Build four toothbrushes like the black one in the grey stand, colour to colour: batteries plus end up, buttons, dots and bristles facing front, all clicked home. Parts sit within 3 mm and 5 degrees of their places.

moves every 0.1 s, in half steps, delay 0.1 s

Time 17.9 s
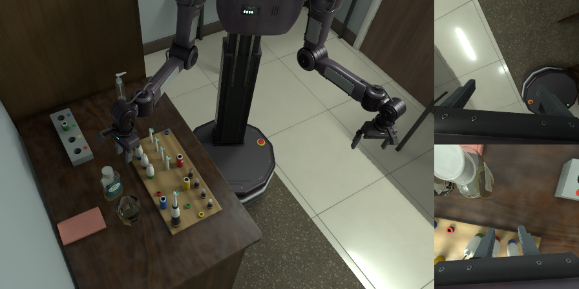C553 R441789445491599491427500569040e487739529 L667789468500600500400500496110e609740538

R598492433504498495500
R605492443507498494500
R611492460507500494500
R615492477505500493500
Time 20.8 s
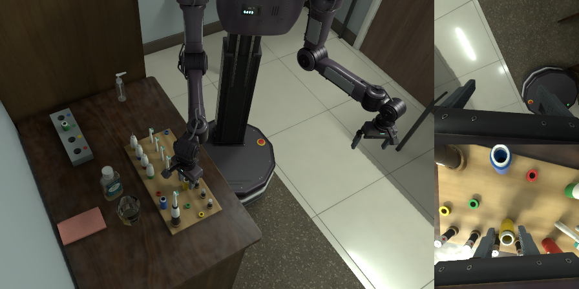C553 R495803430500600501426499568040e497737518 L667789468500600500400500496110e609740538

hold
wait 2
R497496501
R497484501
R497464501497500501500
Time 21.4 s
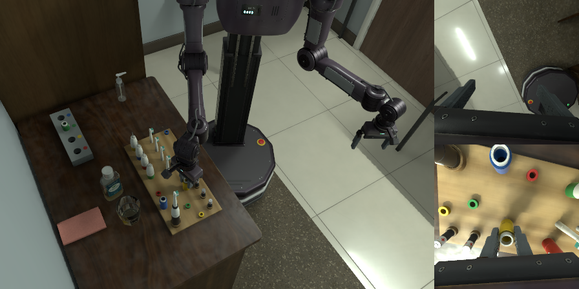C553 R495803430500600501427499568026e497737518 L667789468500600500400500496110e609740538

R496436500494504504500
R494410500490508509500
R487396499486510514500
R477396497485512516500
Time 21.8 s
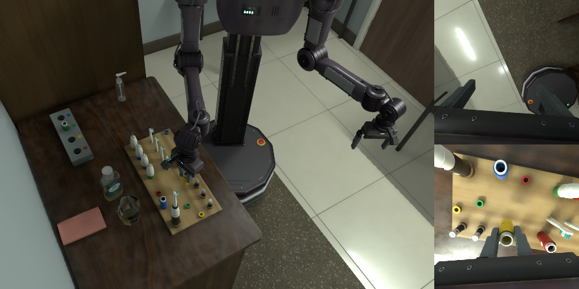C553 R494790429496600496429500570026e491738520 L667789468500600500400500496110e609740538

R452418496487514516500
R426446496487514516500
R399476501486516518500
R378496510486518520500
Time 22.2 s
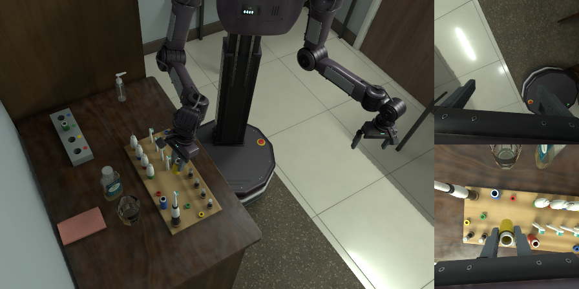C553 R484772429483597486436500577026e475735520 L667789468500600500400500496110e609740538

R371504526486520520500
R375504539486522518500
R378506548492522514500
R381508556496522509500
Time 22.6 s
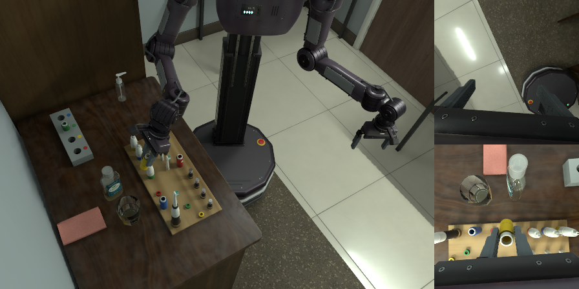C553 R457773433467592480448500585026e465734530 L667789468500600500400500496110e609740538

R388508561499522504500
R391508564501524498500
R390510566504524491500
R392512567507522483500
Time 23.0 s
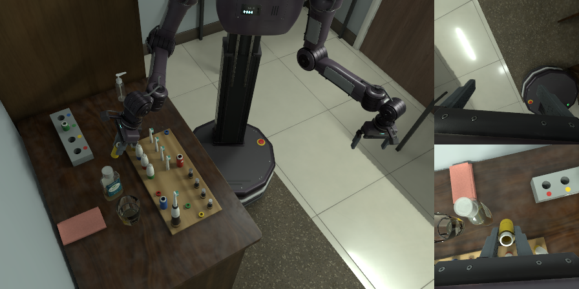C553 R431774445461591484464500593026e467735539 L667789469500600500400500496110e609740538

R394512566506520479500
R396512566508520475500
R399518565507520473500
R401522564504518474500
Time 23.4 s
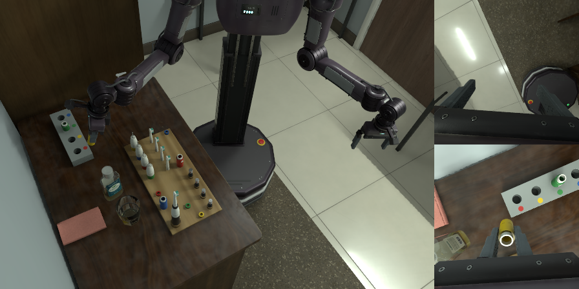C553 R408777460474596495479500598026e473737533 L667789468500600500400500496110e609740538

R410534559503516475500
R419544552503514477500
R444550538502510484500
R467550523502506490500
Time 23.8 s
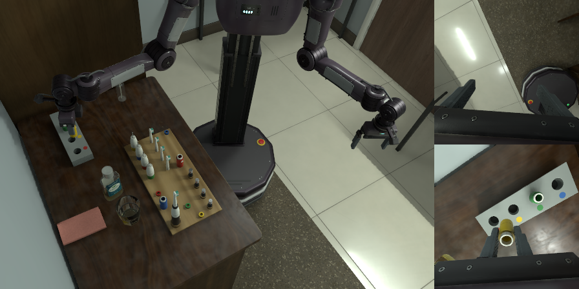C553 R387785472494600499492500600026e466732520 L667789468500600500400500496110e609740538

R485540511500504494500
R497524503500502496500
R501510503
hold
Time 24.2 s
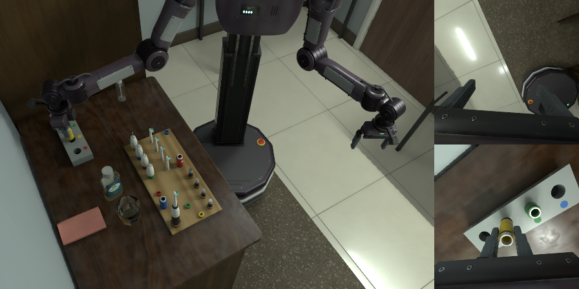C553 R382794475500600500495500600026e461728516 L667789468500600500400500496110e609740538

hold
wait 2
R504498501
R506498500
R506496500
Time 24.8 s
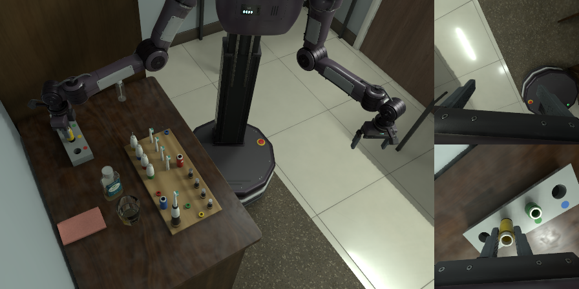C553 R382795475500600500495500600026e461728516 L667789468500600500400500496110e609740538

R506496502
hold
R501498503
hold
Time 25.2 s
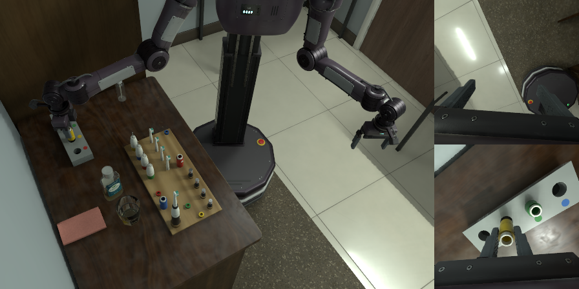C553 R383795475500600500495500600026e462729516 L667789468500600500400500496110e609740538

R499500502
R499506502
R501508503
R502506501
R502504501
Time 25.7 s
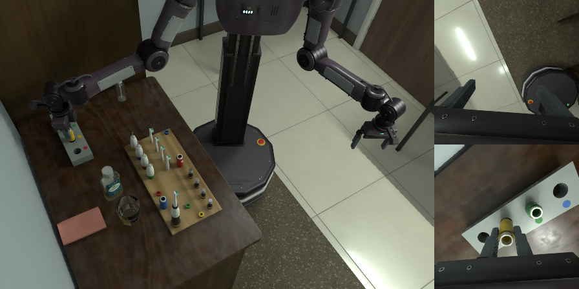C553 R383796475500600500495500600026e461729516 L667789468500600500400500496110e609740538

R501504503499500502500
R501504503
R503504503
R501502503
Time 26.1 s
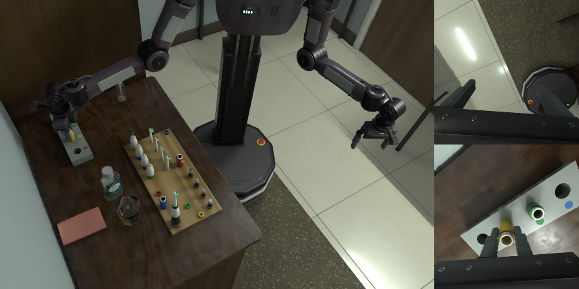C553 R383798475500600500495500600026e461729515 L667789468500600500400500496110e609740538

hold
hold
hold
R502506501
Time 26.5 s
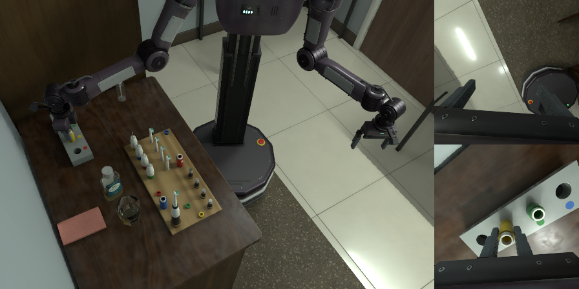C553 R383798475500600500495500600026e461729515 L667789468500600500400500496110e609740538

R504514501
R502518501
R502518501
R501512503
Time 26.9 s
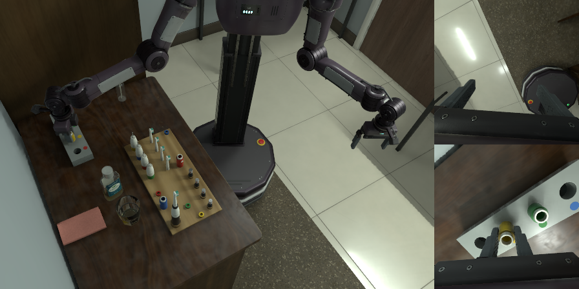C553 R383802475500600500495500600026e461728515 L667789468500600500400500496110e609740538

R503508503500500500515
R502502501500500500514
hold
hold
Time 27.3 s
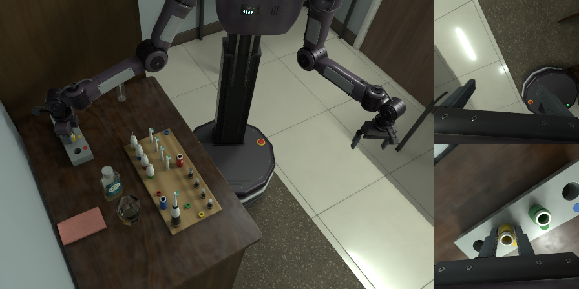C553 R383804475500600500495500600037e461728514 L667789468500600500400500496110e609740538

R504498501
R514492503
R530482506
R553466506499502504500
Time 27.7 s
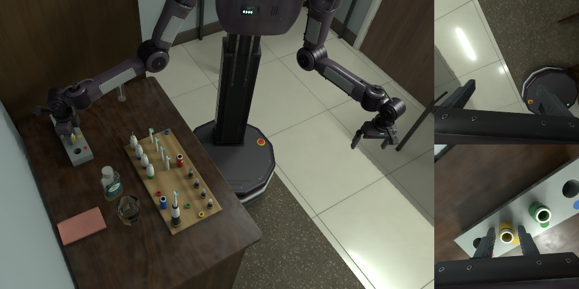C553 R385803475500600500495500600040e462729515 L667789468500600500400500496110e609740538

R575452506500506506500
R592440506500510511500
R602436504500512515500
R608442500502516518500
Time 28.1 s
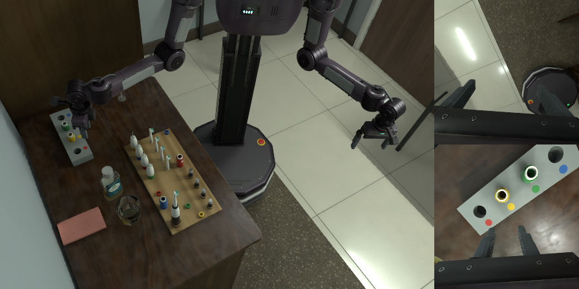C553 R401792476493600500500500600040e475736525 L667789468500600500400500496110e609740538

R613450493502518516500e491500598
R616462484502520512500e459488583
R619474476501520509500e436478558
R621484473500520504500e431474528
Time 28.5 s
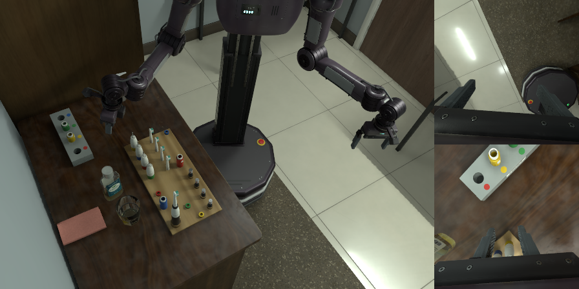C553 R426781474481598503514500599040e475737546 L667789469500600500400500496110e609740538

R620488470500522500500e439476497
R621492466500522494500
R622496463498522488500
R623500461495520485500
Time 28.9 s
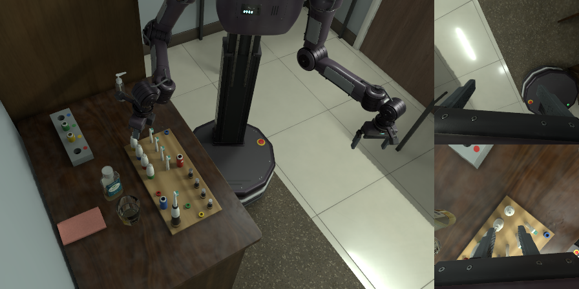C553 R453779467483598506530500596040e462732548 L667789468500600500400500496110e610740538

R621508460493518484500
R614522461493516484500
R600534464493514484500
R572544475494510489500
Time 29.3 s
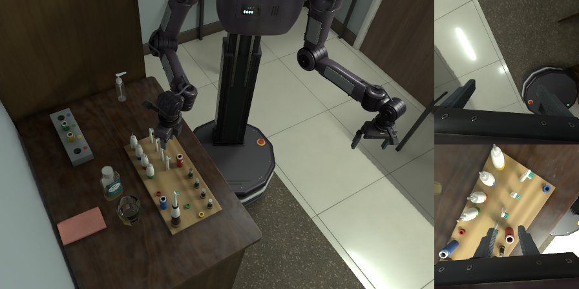C553 R479783458494600503542500591040e468735539 L667789468500600500400500496110e610740538

R545546485495508491500
R521538495
R507526498499502497500
R500512500
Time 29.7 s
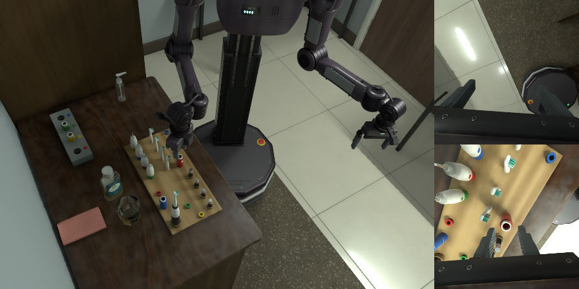C553 R488792455500600501546500589040e483739537 L667789468500600500400500496110e609740538

R499504502
hold
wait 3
R497498503
R495498502
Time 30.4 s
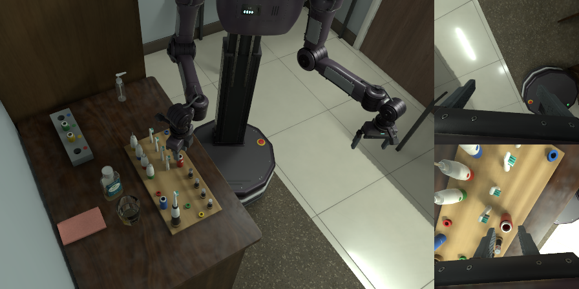C553 R488793455500600501547499588040e485739537 L667789468500600500400500496110e609740538

R497500503
hold
hold
hold
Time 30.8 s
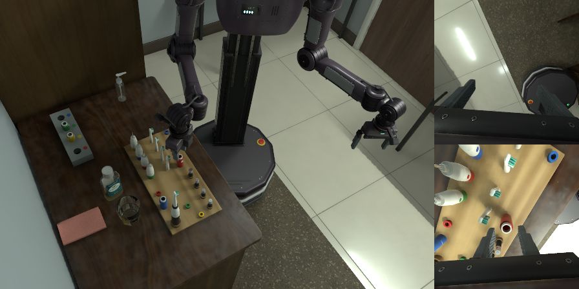C553 R487793455500600501547499588040e485739537 L667789468500600500400500496110e609740538

R499514502
R500528500
R500536500
R499538502
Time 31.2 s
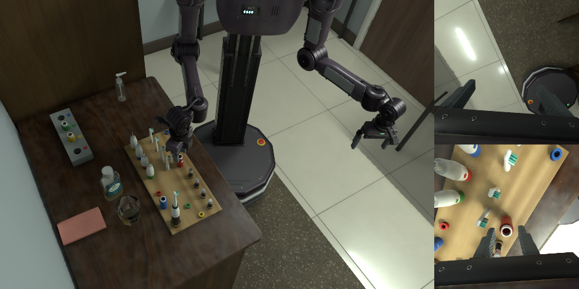C553 R487797455500600501547499588040e489740537 L667789468500600500400500496110e609740538

R499530502
R499518502497500501474
hold
R499502504500500500500
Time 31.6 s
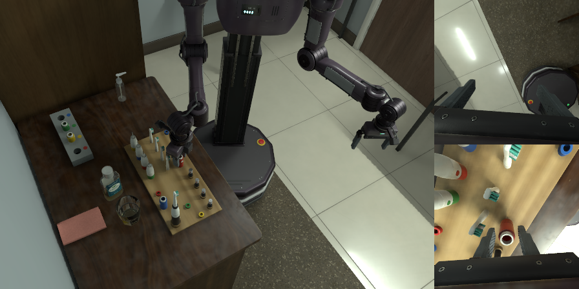C553 R488803455500600500547500588040e497740537 L667789468500600500400500496110e609740538

hold
R499500502
hold
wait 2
R497500501e494500510
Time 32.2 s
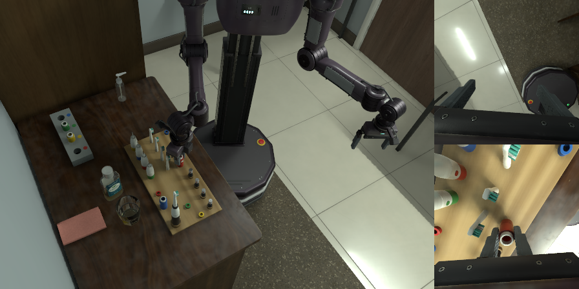C553 R487803455500600500547500588026e497740537 L667789468500600500400500496110e609740538

Re491500518
Re493500517
R499500502
Re497500514
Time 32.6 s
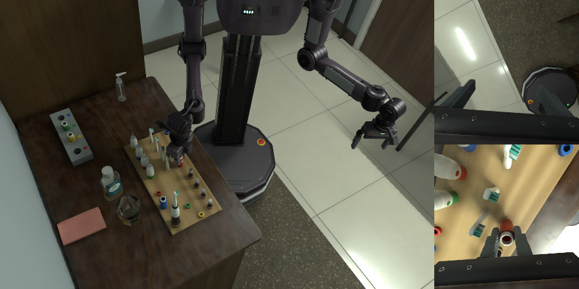C553 R487803455500600500547500588026e496740540 L667789469500600500400500496110e609740538

R500496500
R499482502
R499462502
R499432502e469500507
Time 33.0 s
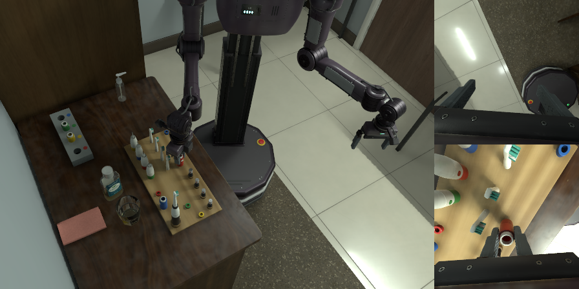C553 R487801455500600500547500588026e494740543 L667789468500600500400500496110e609740538

R499406502
R497392503
R493396502
R478412500
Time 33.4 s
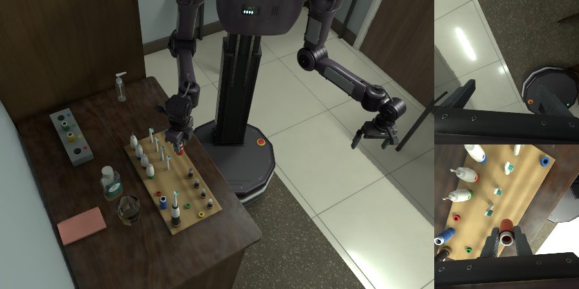C553 R487780455500600500547500588026e486739543 L667789469500600500400500496110e609740538

R456434498
R422464495
R397488494500496500500
R384508495500482500500
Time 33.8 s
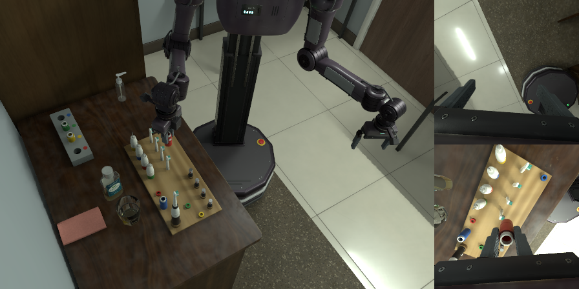C553 R474769454500600500546500589026e481739539 L667789468500600500400500496110e609740538

R377522494500466500500
R377530494499452502500
R380534493499442502500
R384534495499438502500
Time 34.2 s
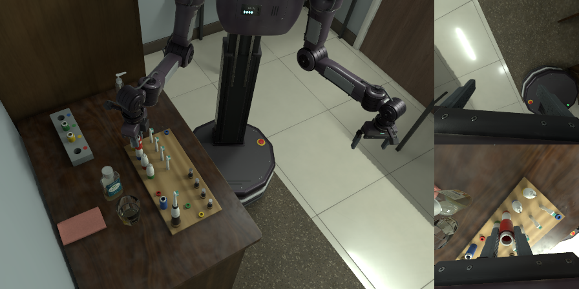C553 R448774452501600500519499598026e483739533 L667789468500600500400500496110e609740538

R387532496499436502500
R391532498497436501500
R392532502497436501500
R389532510499436502500
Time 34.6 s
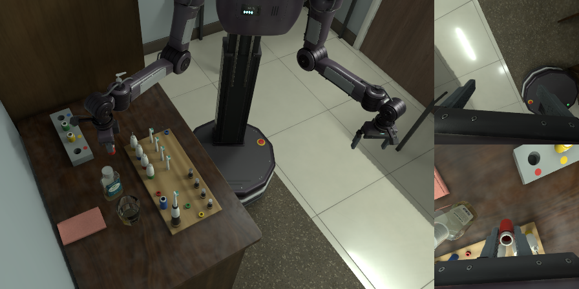C553 R424781451501600500472500596026e480737522 L667789468500600500400500496110e609740538

R389532518499438502500
R395530531499444502500
R406528542499452502500
R427524542497464501500
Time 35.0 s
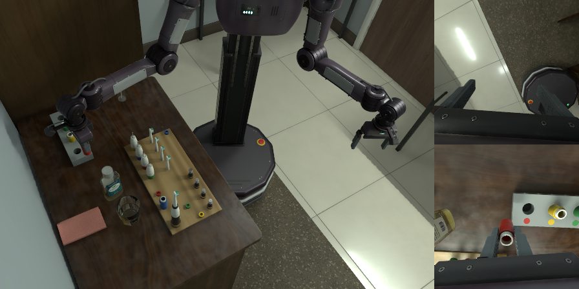C553 R400789456501600501433500575026e469732516 L667789468500600500400500496110e609740538

R452522535497476501500
R474520522499486502500
R489514511501494503500
R496506505
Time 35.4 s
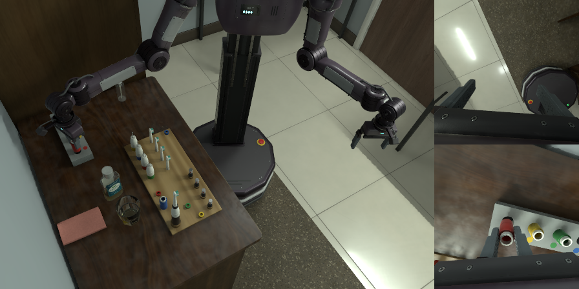C553 R391794462501600500422501563026e462729517 L667789469500600500400500496110e609740538

hold
hold
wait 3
R504496501
hold
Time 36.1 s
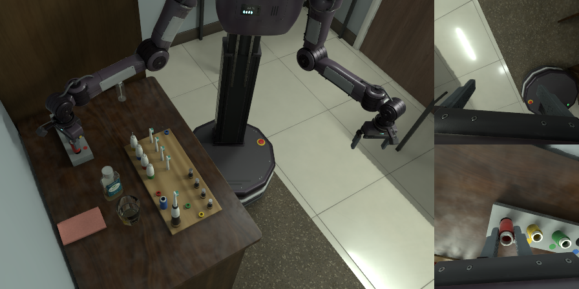C553 R391795462500600500422500563026e461729517 L667789468500600500400500496110e609740538

hold
R501504503498498499500
R501508503
R502508501
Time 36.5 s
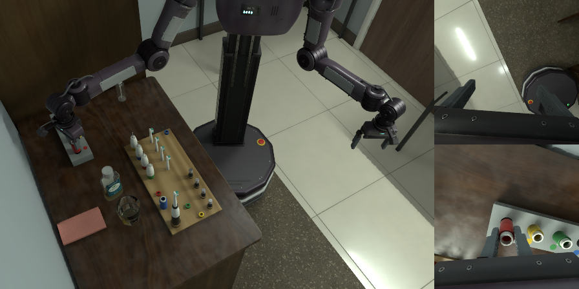C553 R391796462500600500422500562026e461729517 L667789468500600500400500496110e609740538

R502506501
R503504503
R503504503
R501504503
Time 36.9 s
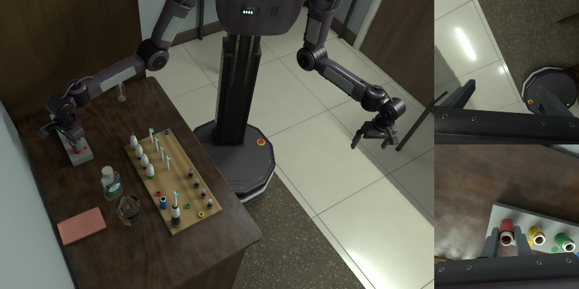C553 R391797462500600500422500562026e461729517 L667789468500600500400500496110e609740538

R502502501
R502500501
hold
hold
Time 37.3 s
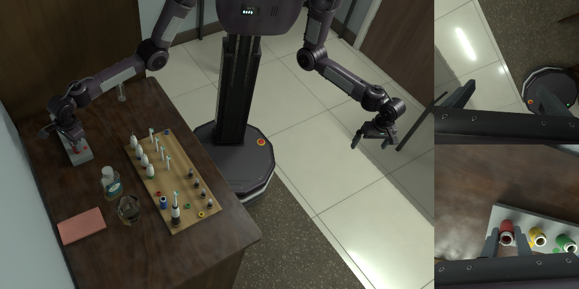C553 R391798462500600500422500562026e461729517 L667789468500600500400500496110e609740538

hold
R501506503
R501514503
R502518501
R502518501
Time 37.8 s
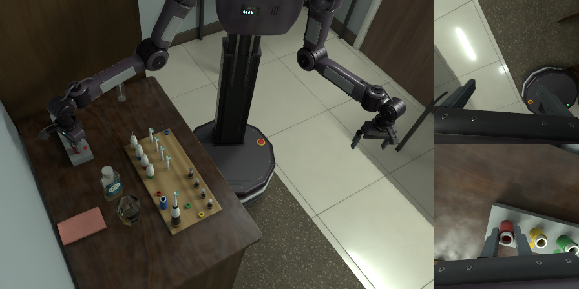C553 R391800462500600500422501562026e461729517 L667789468500600500400500496110e609740538

R501514503
R501508503500500500515
hold
hold
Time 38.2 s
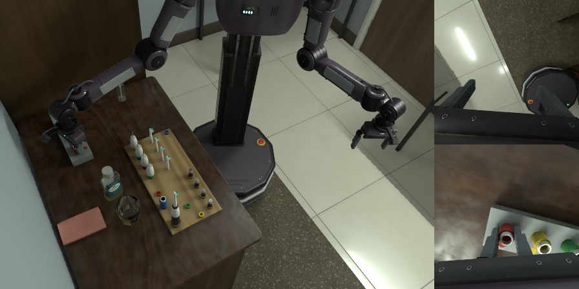C553 R391803462500600500422500562026e460728517 L667789468500600500400500496110e609740538

hold
hold
hold
R503496503
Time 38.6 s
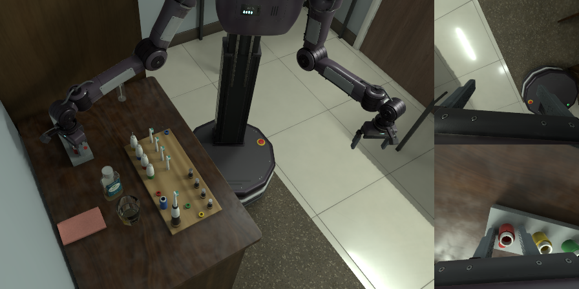C553 R391804462501600500422501562041e460728517 L667789468500600500400500496110e609740538

R509490510
R517482522500496500500
R532470539500482500500
R543460549500464500500
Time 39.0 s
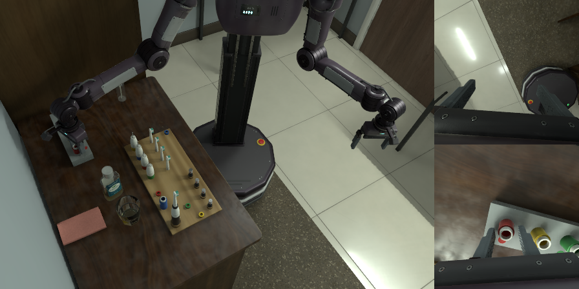C553 R393802464501600500421501561041e462730519 L667789468500600500400500496110e609740538

R551460544500450500500
R553464530500440500500
R555474509500436500500
R552482493501436498500
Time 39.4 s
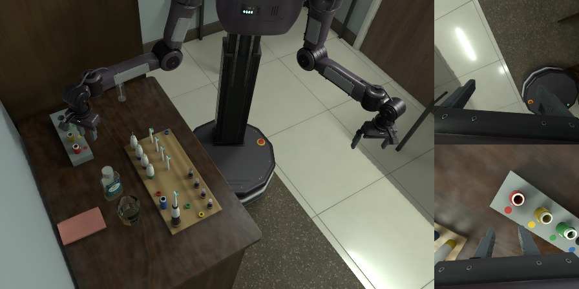C553 R403794473500600500405500530041e474736526 L667789469500600500400500496110e609740538

R550486483501436498500
R545488479500438500500
R542492476500438500500
R541494473500436500500
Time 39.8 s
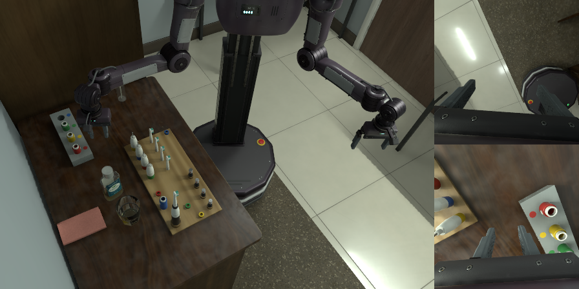C553 R413791470500600500402500482041e481738525 L667789468500600500400500496110e610740538

R539494472500436500500
R537496472501438498500
R535498471501438498500
R533498470498438499500
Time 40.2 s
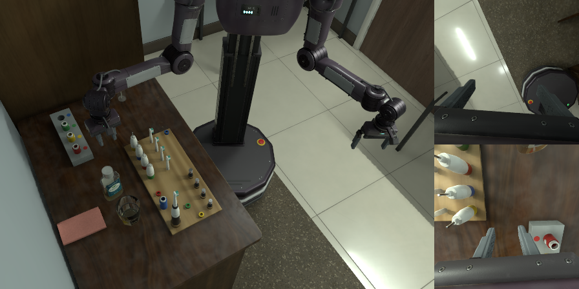C553 R422790464500600501421500438041e483737522 L667789468500600500400500496110e609740538

R536498469498438499500
R536498469500438500500
R535498466500438500500
R535498466500438500500
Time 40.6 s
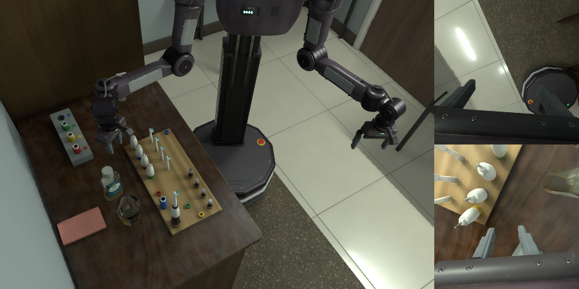C553 R430790456500600500459500409041e483737519 L667789468500600500400500496110e609740538

R536498465500436500500
R539498462498438499500
R542500459498438499500e495494485
R546500454500438500500e494494487
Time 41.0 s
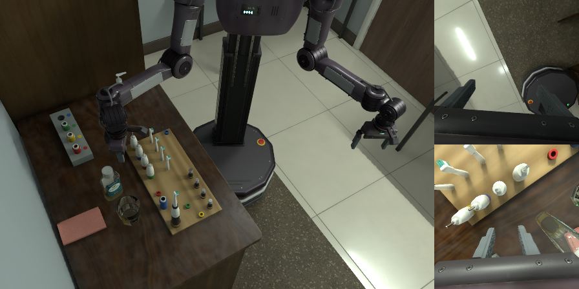C553 R438790448500600500507500400041e482735515 L667789468500600500400500496110e609740538

R556498445500444500500
R567498434500456500500
R578500423498474499500
R583498417
